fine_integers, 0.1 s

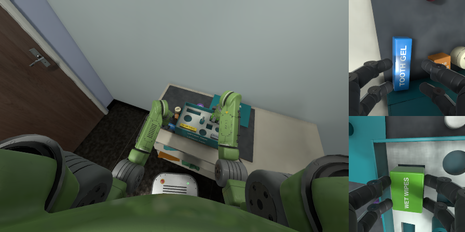R 518 -247 129, 25 -8 -97, -92 29 -26, 41, tips 18 -28 147, 18 29 147, -18 29 146, -18 -29 146. L 480 70 86, 24 -10 -97, 89 -38 26, 39, tips 19 27 147, 18 -28 147, -18 -27 147, -18 27 146. Base. Camera 101 4 785, 52 4 -85, 7 -100 0
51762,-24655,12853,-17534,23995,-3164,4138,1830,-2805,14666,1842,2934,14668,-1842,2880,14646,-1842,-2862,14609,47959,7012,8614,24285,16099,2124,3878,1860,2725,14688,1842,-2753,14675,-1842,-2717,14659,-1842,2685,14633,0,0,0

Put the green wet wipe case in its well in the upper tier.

51751,-24627,12894,-17535,23993,-3166,2667,1830,-1715,14389,1842,1399,14293,-1842,1357,14277,-1842,-1389,14260,47990,6559,8256,24376,15792,2154,3873,1888,2729,14684,1842,-2762,14670,-1842,-2689,14653,-1842,2693,14627,6,5,4
